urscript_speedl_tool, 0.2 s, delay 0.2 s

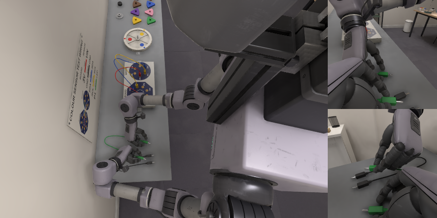R -53 997 222, 58 79 -21, -50 15 -85, 11, tips 15 28 125, 22 65 125, 5 44 74, -11 40 66, -27 38 59. L -70 968 135, 61 79 -11, 1 -15 -99, 1, tips 15 -34 124, 21 -56 126, 5 -45 64, -12 -42 57, -28 -39 52. Base. Camera 1812, 5 92 38, 100 -6 0

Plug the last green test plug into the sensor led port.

speedl(in_tool([0.000, 0.000, 0.000, 0.00, 0.00, 0.00]), a=5) # right
rq_move(235) # right
set_thumb([0.000, 0.025, 0.000]) # right
set_index([0.002, -0.016, 0.003]) # right
set_middle([0.000, 0.000, 0.000]) # right
set_ring([0.000, 0.000, 0.000]) # right
set_little([0.000, 0.000, 0.000]) # right
speedl(in_tool([0.003, 0.002, -0.003, 0.00, 0.00, 0.00]), a=5) # left
rq_move(255) # left
set_thumb([0.000, 0.000, 0.000]) # left
set_index([0.000, 0.000, 0.000]) # left
set_middle([0.000, 0.000, 0.000]) # left
set_ring([0.000, 0.000, 0.000]) # left
set_little([0.000, 0.000, 0.000]) # left
set_base([0.000, 0.000, 0.00])
